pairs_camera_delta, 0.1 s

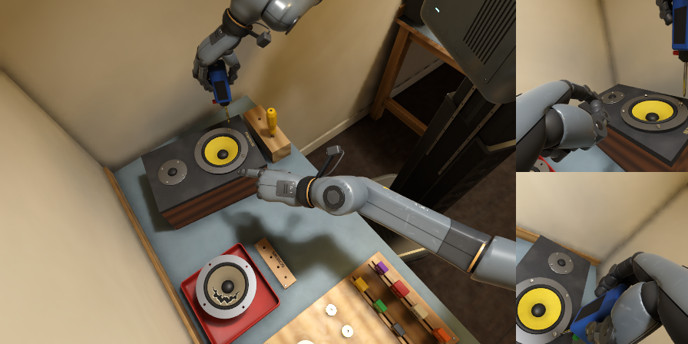R -88 -219 777, 8 47 88, -98 22 -3, 34, tips 17 26 123, 26 76 124, 6 79 124, -15 77 121. L 20 20 777, -20 1 98, 98 8 20, 0, tips 35 -78 94, 30 -110 121, 6 -40 65, -13 -38 59. Base. Camera 928, -9 -48 -87

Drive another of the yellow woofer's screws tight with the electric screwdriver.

R: position x=-4 y=+8 z=-1 rotation rx=+0.2 ry=+0.3 rz=+1.5 grip=-15 thumb thumb_x=+2 thumb_y=+29 thumb_z=-11 index index_x=-1 index_y=-18 index_z=-4 middle middle_x=+0 middle_y=-10 middle_z=-3 ring ring_x=+0 ring_y=-4 ring_z=+0 | L: position x=+1 y=-1 z=+0 rotation rx=+0.0 ry=+0.0 rz=+0.1 thumb thumb_x=+0 thumb_y=+0 thumb_z=+0 index index_x=+0 index_y=-1 index_z=-1 middle middle_x=+0 middle_y=+0 middle_z=+0 ring ring_x=+0 ring_y=+0 ring_z=+0 | base forward=+0 left=+0 turn_left=+0.0
